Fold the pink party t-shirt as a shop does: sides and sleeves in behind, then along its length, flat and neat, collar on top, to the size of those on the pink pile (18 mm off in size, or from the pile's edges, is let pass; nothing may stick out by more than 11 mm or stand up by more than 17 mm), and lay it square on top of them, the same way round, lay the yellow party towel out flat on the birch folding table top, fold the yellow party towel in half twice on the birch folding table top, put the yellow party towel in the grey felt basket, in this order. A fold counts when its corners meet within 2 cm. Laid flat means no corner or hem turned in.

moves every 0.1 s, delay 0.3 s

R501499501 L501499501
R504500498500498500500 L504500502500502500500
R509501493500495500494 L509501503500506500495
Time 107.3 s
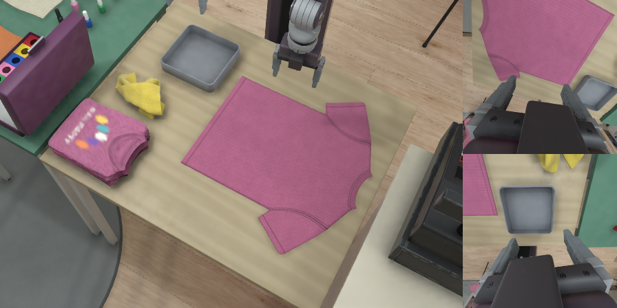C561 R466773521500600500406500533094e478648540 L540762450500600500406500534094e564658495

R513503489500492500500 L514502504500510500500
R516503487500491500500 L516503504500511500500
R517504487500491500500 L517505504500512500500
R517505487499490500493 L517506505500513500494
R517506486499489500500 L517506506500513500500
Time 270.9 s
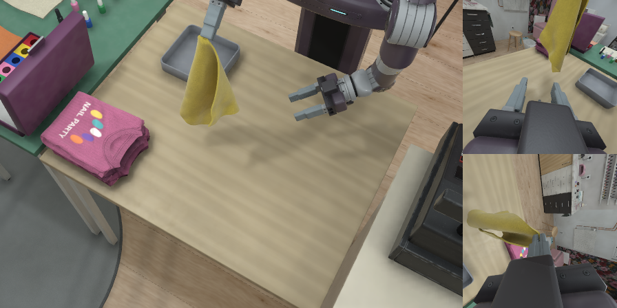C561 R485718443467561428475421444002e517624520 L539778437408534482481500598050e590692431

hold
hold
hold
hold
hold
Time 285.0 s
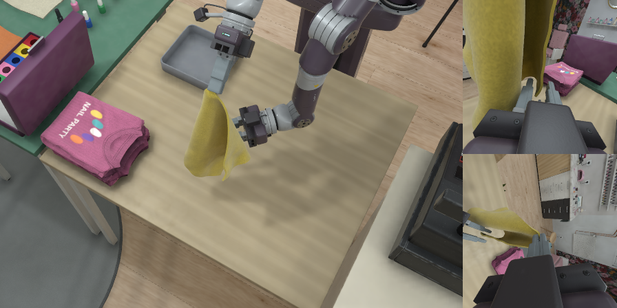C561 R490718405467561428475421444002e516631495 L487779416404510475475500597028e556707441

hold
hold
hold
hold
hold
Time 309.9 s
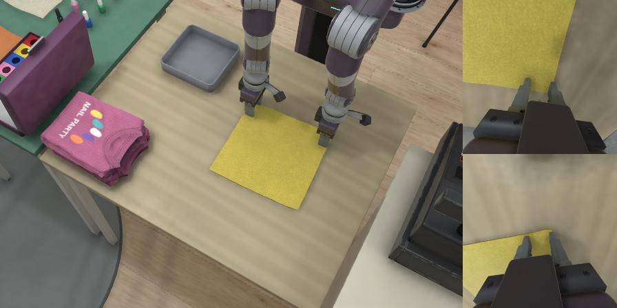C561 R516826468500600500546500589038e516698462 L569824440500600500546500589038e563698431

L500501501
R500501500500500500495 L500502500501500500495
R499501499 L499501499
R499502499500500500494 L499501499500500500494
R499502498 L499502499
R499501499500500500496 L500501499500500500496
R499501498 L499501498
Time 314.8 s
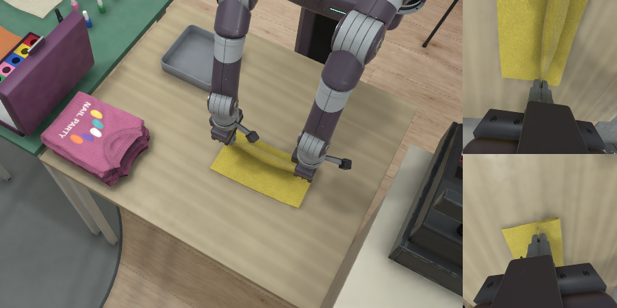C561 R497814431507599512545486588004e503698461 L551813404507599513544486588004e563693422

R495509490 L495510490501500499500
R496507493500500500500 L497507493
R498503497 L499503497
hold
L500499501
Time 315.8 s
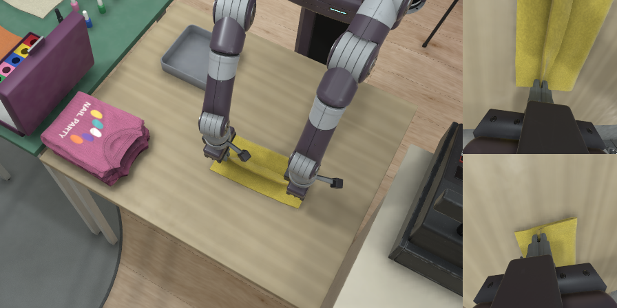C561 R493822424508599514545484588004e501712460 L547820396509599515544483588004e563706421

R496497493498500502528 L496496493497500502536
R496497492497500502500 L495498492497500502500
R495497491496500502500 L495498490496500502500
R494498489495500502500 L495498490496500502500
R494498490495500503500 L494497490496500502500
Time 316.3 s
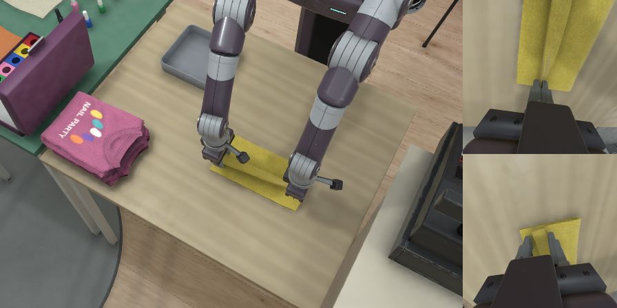C561 R492820421507599513545486588040e501712460 L546819394506599512545486588004e563705421

R494496490496500503500 L494496490496500502500
R495493491496500503500 L495494491495500503500
R496489493496500502500 L496489492495500503500
R497484496496500502500 L497484495496500502500
R498477498 L498477498
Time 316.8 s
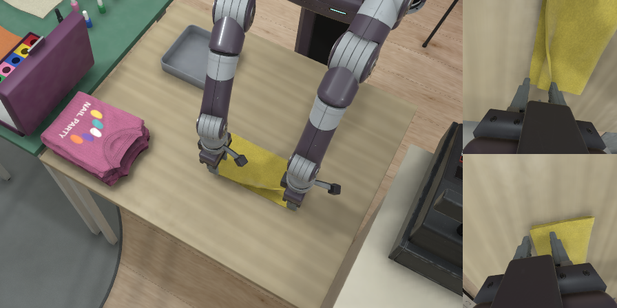C561 R489820415503600505545494589040e501712460 L543818388503600506545494589040e563705421

R500474502 L500474502
R502473505 L502474504
R503479505 L503479505
R502488504 L502488504
hold
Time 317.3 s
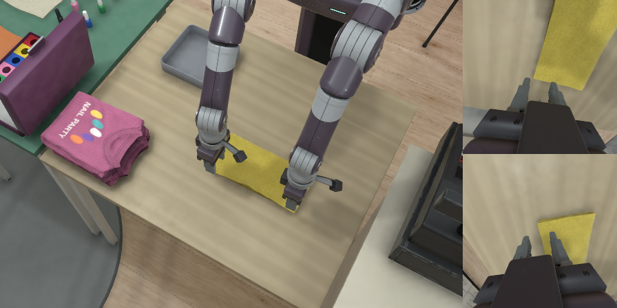C561 R488811413500600500545500589040e501702460 L541809385500600500545500589040e564696421

hold
hold
hold
R497497508500496500500 L498499504500497500500
R494494514500492500500 L495499506500493500500
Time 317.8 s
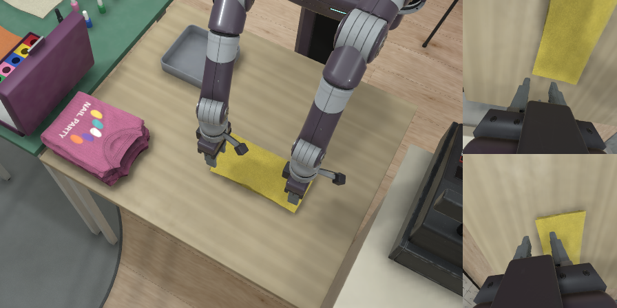C561 R488805414500600500545499589040e501696460 L542804386500600500545500589040e564690421

R491493519500490500500 L493498508500490500500
R490493520500490500500 L492498509500489500500
R490493521500489500500 L491499509500489500500
R490492522500488500500 L490500510500488500500
R490492523500487500500 L490499511500487500500
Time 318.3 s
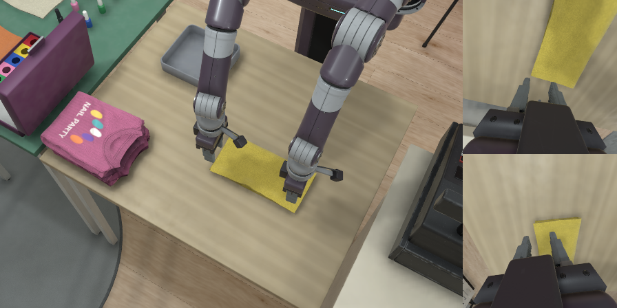C561 R486804418500600500537500593040e500692461 L540804388500600500537500593040e562690422

R490492524500486500500 L489499512500487500500
R490492524500486500500 L488499512500486500500
R490492524500485500500 L488499513500485500500
R490493524501485500500 L487499514500485500500
R490493523501485500500 L486499514500485500500
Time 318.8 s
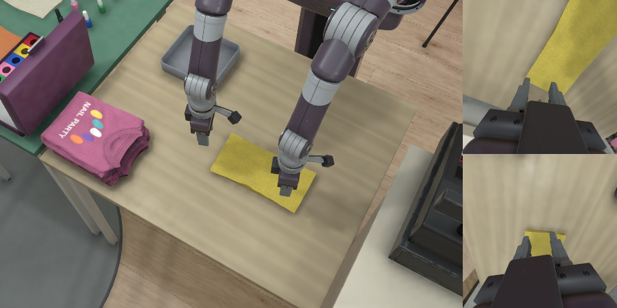C561 R481800429500600500515500599040e495684466 L535804393500600500516500599040e559689425

R490493523500484501500 L485499515500484500500
R491494523500484501500 L485499515500484501500
R492495522500484500500 L484499516500483501500
R493496521501483500500 L484499516500483500500
R494496521501483500500 L483500516500482500500
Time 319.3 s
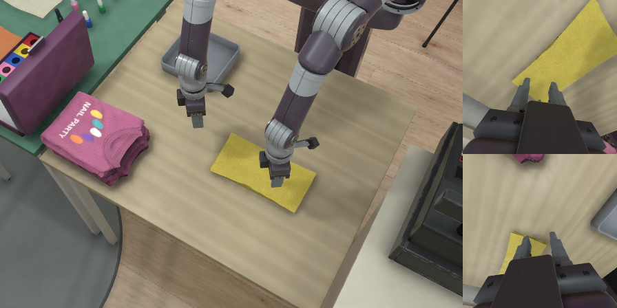C561 R475797441500600500487500599040e490677471 L527804400500600500488500599040e553689429

R494496520500483500500 L483501517500482500500
R494497519500483500500 L483503517500482500500
R494497518500483500500 L483504517500482500500
R495497517501484500500 L482504517500482501500
R496497516501484500500 L482504517500483501500
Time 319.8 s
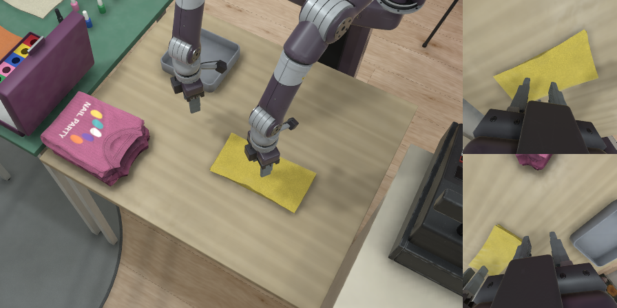C561 R471795452500600499458501591040e486672477 L518805408500600500457500590040e547690435

R497497515500485500500 L483505516500484501500
R497498514500485501500 L484505516500485500500
R497498512500486501500 L484505516500486500500
R498498512500487500500 L485505515500486501500
R499498511500488500500 L486505514500487501500
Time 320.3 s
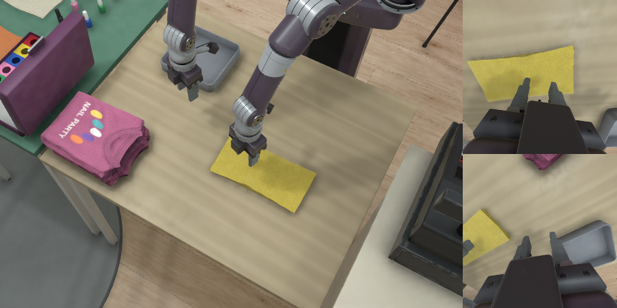C561 R468794460501600500433501574040e483670481 L509807416500600500431500572040e542694441

R499498510500489500505 L486505514500488501500
R499499508501490500500 L487504512500489500500
R500499507501491500500 L489504511500490500500
R501499504500494500500 L494502506500494501500
L499500503
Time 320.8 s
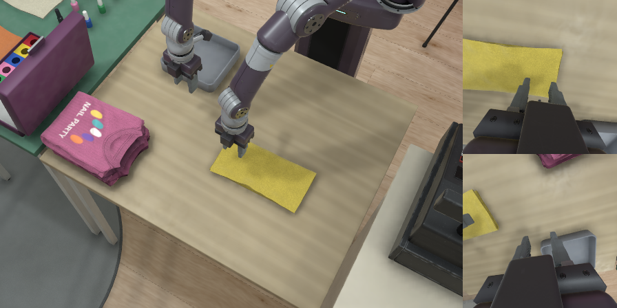C561 R466793466500600499417501556045e481668484 L500810424500600500415500553040e537698447

hold
L502499500500500500500
hold
hold
hold
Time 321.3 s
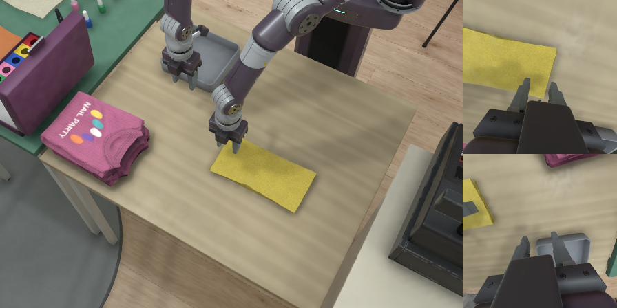C561 R466793468501600500413501549045e481668485 L497812427500600500411500545040e536700449

hold
hold
L502498500
R502499500
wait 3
L502508499
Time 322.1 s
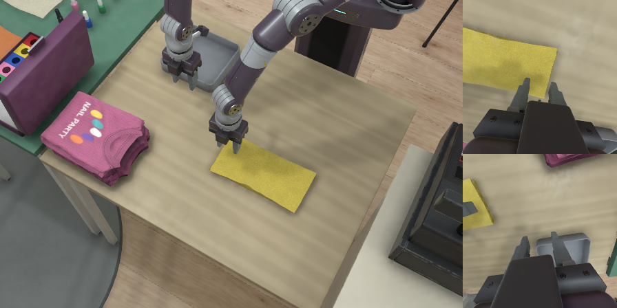C561 R466793467501600500413501549045e481668485 L497811427500600500411500545040e536700449

L502517497
L502521497500499500500
L502520498
L502517499
L501512500
hold
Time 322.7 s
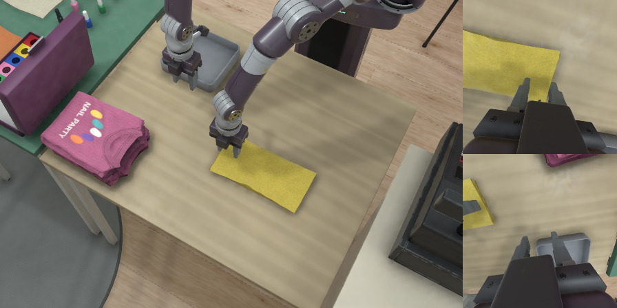C561 R466793467501600500413501549045e481668485 L497817426500600500410500544040e536707448

hold
hold
L502500500
hold
hold
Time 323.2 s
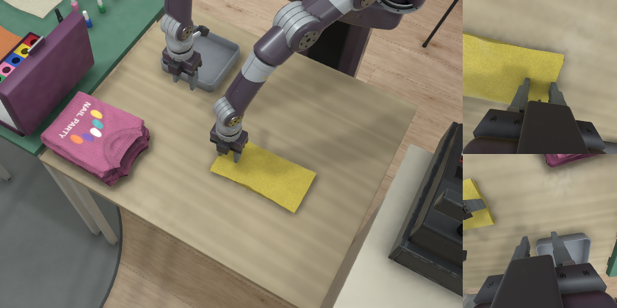C561 R466793467501600500413501549045e481668485 L497823425500600500410500544040e537713448

hold
hold
L501500500
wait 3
L502500500
L502501501
L501502501
hold
hold
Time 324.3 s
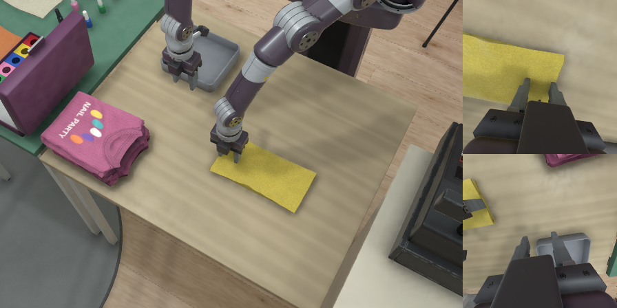C561 R466793467501600500413501549045e481668485 L497823425500600500410500544040e537713448

L502502500
hold
hold
L502502500500500500495
L503502500
L504502500500500500494
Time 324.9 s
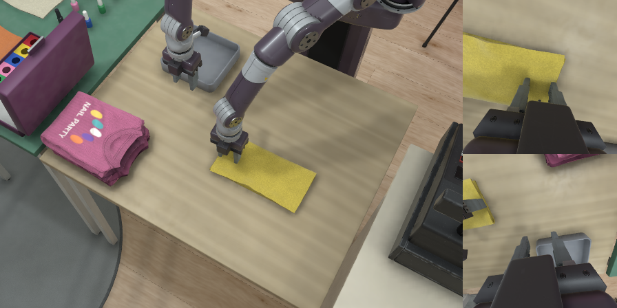C561 R466793468501600500413501549045e481668485 L497823425500600500410500544040e537714448

L504502500
L504502500500500500495
L505502499
L505502499500500500494
L505503499
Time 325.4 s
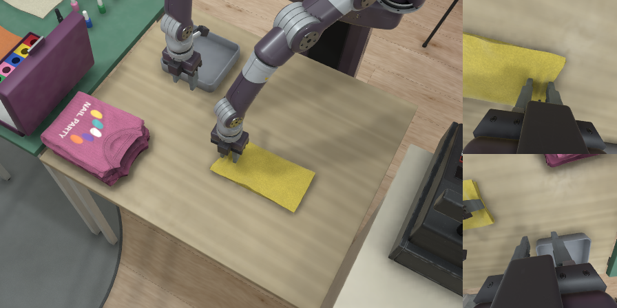C561 R466793467501600500413501549045e481668485 L498823425500600500410500544030e537713448

L505503499500500500494
L505502499
L505502500500500500492
L505502500501500500492
L505503500
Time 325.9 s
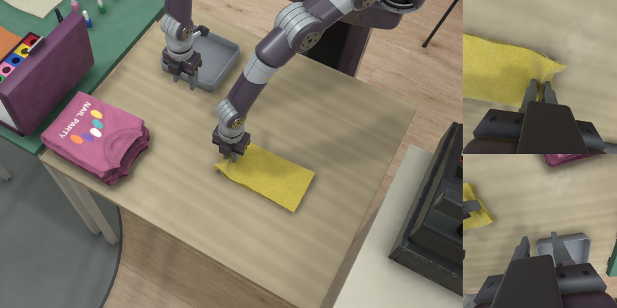C561 R466793468501600500413501549045e481668485 L499823424500600500410500544016e538713447

L504502500500500499500
hold
hold
hold
hold
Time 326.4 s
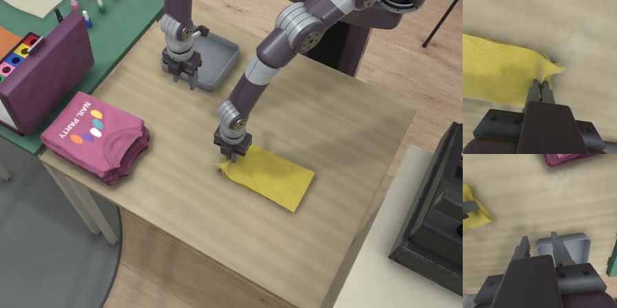C561 R466793468501600500413501549045e481668485 L500823424499600500410499544009e538712447

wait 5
L505496499
L509492498
L510488496
L510485495
L511484495
L512483495501500501500
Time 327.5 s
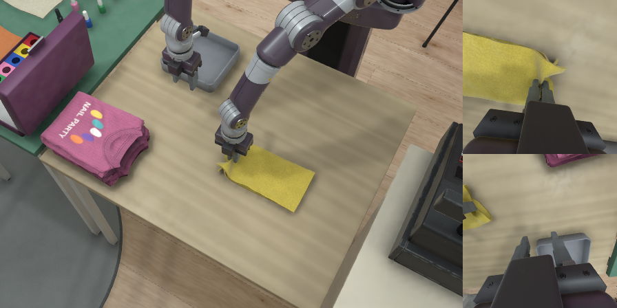C561 R466793467501600500413501549045e481668485 L501822423500600500410500544008e538710446

L512482494501500502500
L513482493502501502500
L515482492502501503500
L516483492502501503500
L517485491502500504500
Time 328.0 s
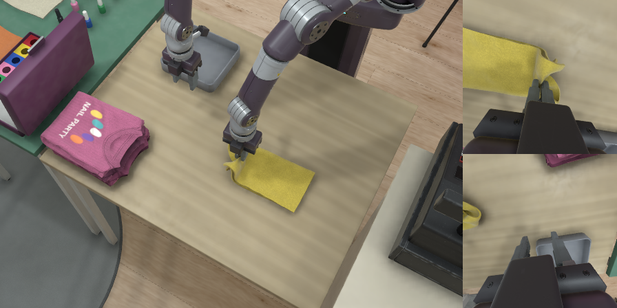C561 R466793467501600500413501549045e481668485 L507814421498600501410498544008e540699443

L519488491503500505500
L521490490503501505500
L522492489504501506500
L521497489504501506500
R501499501 L520502489504501506500
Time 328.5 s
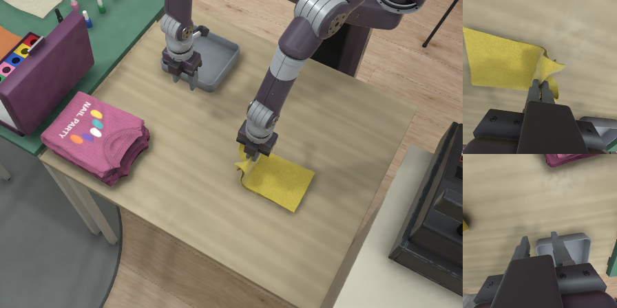C561 R466793467501600500413501549045e481668485 L515806416491600505411490545008e547689437

L519507490503501506500
L519511491503501506500
L518513492503501505500
L517513492502500505500
L515512492502500505500
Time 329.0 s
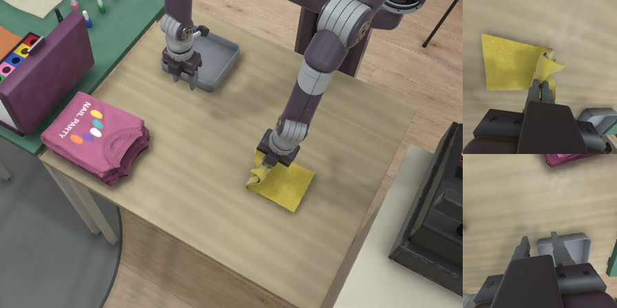C561 R466793467501600500413500549045e481668485 L525806410481597511414478546008e557689429

L514511494502501504500
L513510494502501504500
L513509495501500503500
L511509494501500503500
L509508496501500503500
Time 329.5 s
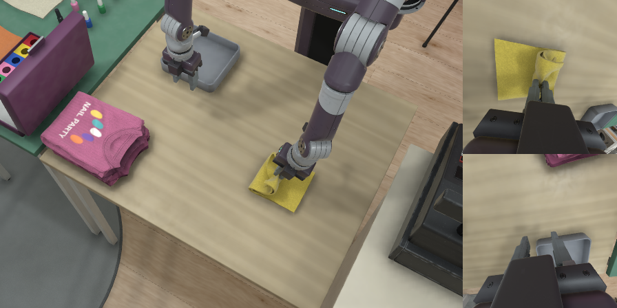C561 R466793467500600500413500549045e481668485 L533813405472595516417468546008e566697424

L506504498
hold
hold
hold
hold
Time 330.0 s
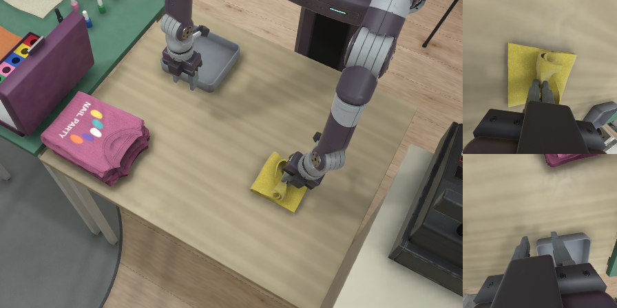C561 R466793467500600500413500549045e481668485 L538818403468593519419463545008e571703421

hold
L500499501
hold
L500499501
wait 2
L502499500500500501500
L504499499500501501514
L507499497499501499500
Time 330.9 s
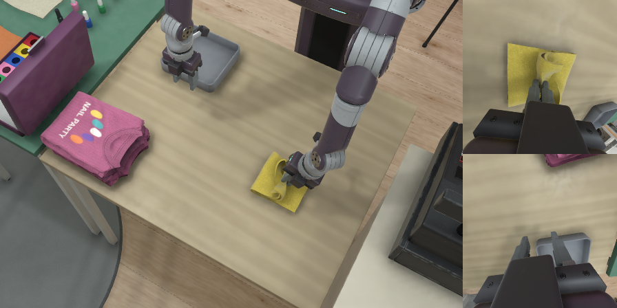C561 R466793467500600500413500549045e481668485 L538817403468593518419463545008e571702421

L509499496498500497518
L511499495497500495500
L511499495497500494516
L510498495496500494500
L509497496496500494500
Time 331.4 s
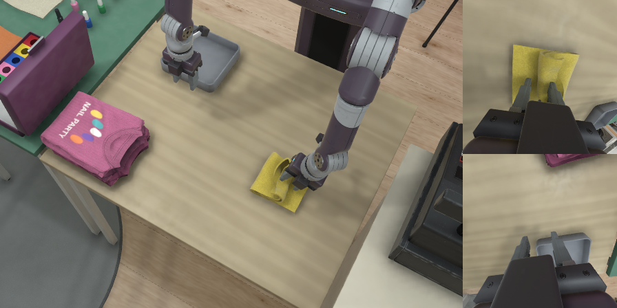C561 R466793467500600500413500549045e481668485 L540817402469593518419464546040e572702420

hold
L502498500
hold
hold
hold
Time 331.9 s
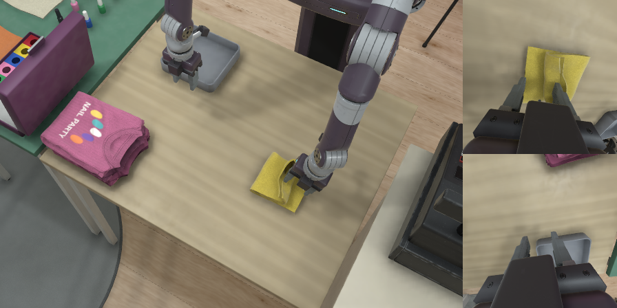C561 R466793467500600500413500549045e481668485 L545817399478597512416475548056e572699420

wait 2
L500497501499500498500
L500494501498500497500
L500491501498500496500
L500490501498499496500
L501489500498499496500
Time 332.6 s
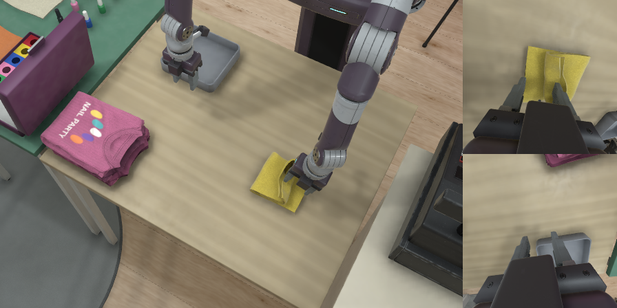C561 R466793467500600500413500549045e481668485 L544816399480597512416477548056e571699420

L503489499497500496500
L505490499498501496500
L505490498498500496500
L504493499
hold
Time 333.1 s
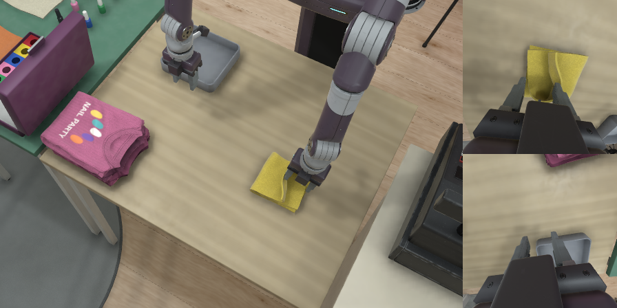C561 R466793467500600500413500549045e481668485 L545811399486599507414485548056e568693422

hold
hold
hold
L503496499499501499500
L506492498499501498500
L509488496499500497500
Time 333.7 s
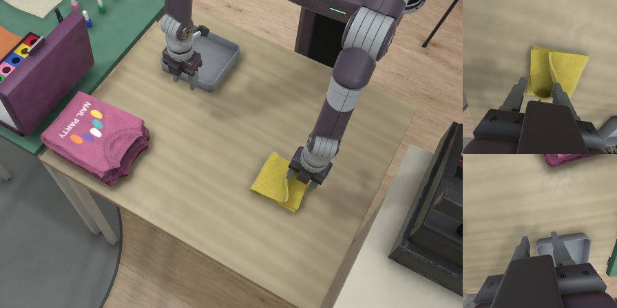C561 R466793467500600500413500549045e481668485 L546809398489599506413488548056e568690422

L512487495499500497500
L515486494499500498500
L517484494499500498500
L519483494499500498500
L520483495499500498500
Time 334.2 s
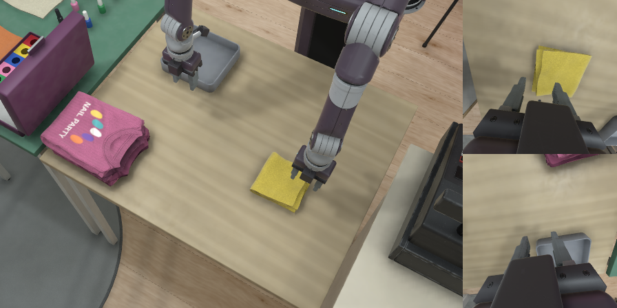C561 R466793467500600500413500549045e481668485 L549805396493600504413492549056e569686422

L517485497
L514488498
L508493500
hold
hold
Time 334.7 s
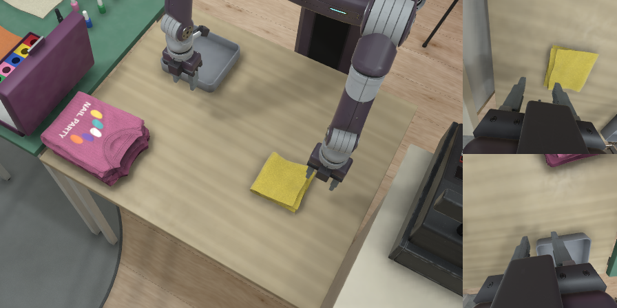C561 R466793467500600500413500549045e481668485 L558797393495600503413495549056e575678421

hold
L494511507501500502500
L488523513502500504500
L485530517503500506500
L484531517503500507500
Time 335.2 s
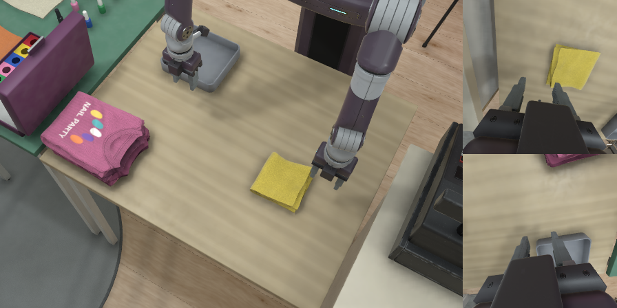C561 R466793467500600500413500549045e481668485 L560795393496600503413495549056e576677421

L485531517504500508500
L487530514504500508500
L491526510503500507500
L495522507501500505500
L497516504500500503500
